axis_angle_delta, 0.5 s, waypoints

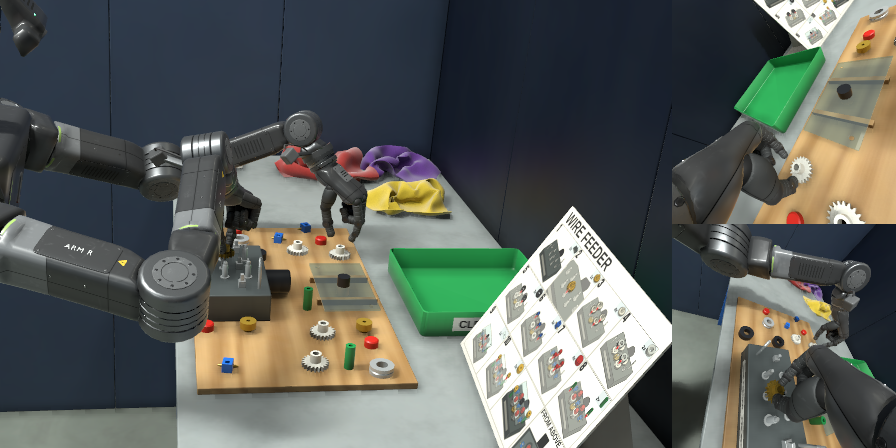R 460 36 111, 0 0 -100, 53 85 0, 4, tips 15 34 124, 16 61 125, 7 45 62, -10 43 56, -22 42 51. L 703 200 61, 0 0 -100, -84 54 0, 17, tips 15 -24 124, 15 -69 125, 6 -44 74, -10 -40 66, -22 -39 59. Base. Camera 340 -1445 762, 19 91 -38, 98 -18 8

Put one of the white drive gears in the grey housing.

right position: 0.0 -0.2 -0.2; rotation: -0.03 0.03 1.00 2.3; gripper: 0.0; thumb: 0.1 1.3 -0.4; index: 0.2 -1.2 -0.4; middle: 0.0 0.0 0.0; ring: 0.0 0.0 0.0; little: 0.0 0.0 0.0
left position: -0.2 -0.3 -0.8; rotation: 1.00 -0.02 0.01 0.1; gripper: 1.7; thumb: 0.0 0.0 0.0; index: -0.1 0.0 0.0; middle: 0.0 0.0 0.0; ring: 0.0 0.0 0.0; little: 0.0 0.0 0.0
base: 0.0 0.0 0.0
